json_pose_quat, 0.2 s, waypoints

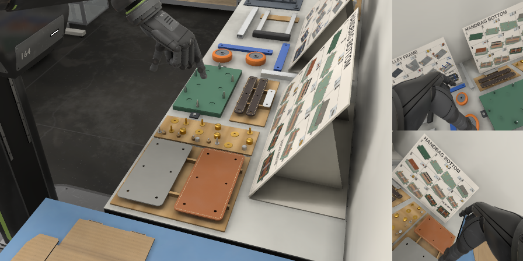R 524 -120 255, 0 0 -100, 100 0 0, 61, tips 13 -11 103, 13 89 104, 5 37 62, -8 34 56, -18 33 50. L 467 383 216, -2 -31 -95, -98 -16 7, 61, tips 13 11 103, 13 -89 104, 5 -37 62, -8 -34 56, -18 -33 50. Base. Camera 794 -787 663, -27 75 -61, 95 32 -2
{"right": {"position": [0.524, -0.120, 0.255], "rotation": [0.000, 0.707, 0.707, -0.001], "gripper": 0.061, "thumb": [0.013, -0.011, 0.103], "index": [0.013, 0.089, 0.104], "middle": [0.005, 0.037, 0.062], "ring": [-0.008, 0.034, 0.056], "little": [-0.018, 0.033, 0.050]}, "left": {"position": [0.467, 0.383, 0.216], "rotation": [0.128, 0.755, -0.636, 0.095], "gripper": 0.061, "thumb": [0.013, 0.011, 0.103], "index": [0.013, -0.089, 0.104], "middle": [0.005, -0.037, 0.062], "ring": [-0.008, -0.034, 0.056], "little": [-0.018, -0.033, 0.050]}, "base": [0.000, 0.000, 0.000]}

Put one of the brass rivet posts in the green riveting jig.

{"right": {"position": [0.525, -0.120, 0.254], "rotation": [0.000, 0.707, 0.707, 0.000], "thumb": [0.013, -0.010, 0.103], "index": [0.014, 0.089, 0.104], "ring": [-0.009, 0.033, 0.056], "little": [-0.017, 0.033, 0.050]}, "left": {"position": [0.510, 0.308, 0.164], "rotation": [0.200, 0.741, -0.630, 0.116], "thumb": [0.013, 0.010, 0.103], "ring": [-0.009, -0.033, 0.056]}}
